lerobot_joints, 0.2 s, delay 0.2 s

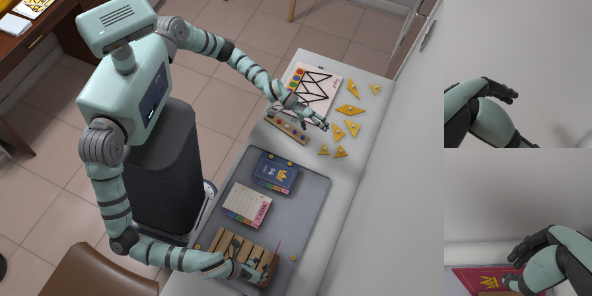R joints 17 38 -3 87 68 -60 65, 548 -324 168, 24 68 -70, 88 -46 -14, 15, tips 13 26 104, 20 53 105, 6 54 106. L joints 25 40 -29 97 11 -29 51, 593 198 227, 63 -20 -75, -72 22 -66, 81, tips 13 10 103, 18 -89 104, 3 -90 105. Torso joints 351. Base. Camera 547 -639 1438, -18 46 -87, 94 33 -2
{"right_j1.pos": 16.8, "right_j2.pos": 37.7, "right_j3.pos": -3.2, "right_j4.pos": 87.4, "right_j5.pos": 68.3, "right_j6.pos": -60.3, "right_j7.pos": 65.1, "right_grip.pos": 19, "right_thumb_x.pos": 12.6, "right_thumb_y.pos": 25.8, "right_thumb_z.pos": 104.0, "right_index_x.pos": 19.5, "right_index_y.pos": 53.5, "right_index_z.pos": 105.3, "right_middle_x.pos": 5.8, "right_middle_y.pos": 53.5, "right_middle_z.pos": 105.6, "left_j1.pos": 25.3, "left_j2.pos": 39.6, "left_j3.pos": -29.0, "left_j4.pos": 96.7, "left_j5.pos": 10.7, "left_j6.pos": -28.9, "left_j7.pos": 50.9, "left_grip.pos": 100, "left_thumb_x.pos": 12.7, "left_thumb_y.pos": 10.3, "left_thumb_z.pos": 103.3, "left_index_x.pos": 17.8, "left_index_y.pos": -89.0, "left_index_z.pos": 104.3, "left_middle_x.pos": 3.4, "left_middle_y.pos": -89.5, "left_middle_z.pos": 105.2, "t1.pos": 351.3, "forward.pos": 0.0, "left.pos": 0.0, "turn_left.pos": 0.0}

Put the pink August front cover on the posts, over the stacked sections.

{"right_j1.pos": 21.3, "right_j2.pos": 40.2, "right_j3.pos": -3.0, "right_j4.pos": 74.1, "right_j5.pos": 85.1, "right_j6.pos": -55.5, "right_j7.pos": 30.7, "right_grip.pos": 19, "right_thumb_x.pos": 12.6, "right_thumb_y.pos": 25.7, "right_thumb_z.pos": 104.0, "right_index_x.pos": 19.6, "right_index_y.pos": 53.5, "right_index_z.pos": 105.4, "right_middle_x.pos": 5.7, "right_middle_y.pos": 53.4, "right_middle_z.pos": 104.9, "left_j1.pos": 25.3, "left_j2.pos": 39.6, "left_j3.pos": -29.0, "left_j4.pos": 96.8, "left_j5.pos": 10.7, "left_j6.pos": -29.0, "left_j7.pos": 50.9, "left_grip.pos": 100, "left_thumb_x.pos": 12.7, "left_thumb_y.pos": 10.3, "left_thumb_z.pos": 103.3, "left_index_x.pos": 17.8, "left_index_y.pos": -89.0, "left_index_z.pos": 104.3, "left_middle_x.pos": 3.4, "left_middle_y.pos": -89.5, "left_middle_z.pos": 105.2, "t1.pos": 351.2, "forward.pos": 0.0, "left.pos": 0.0, "turn_left.pos": 0.0}
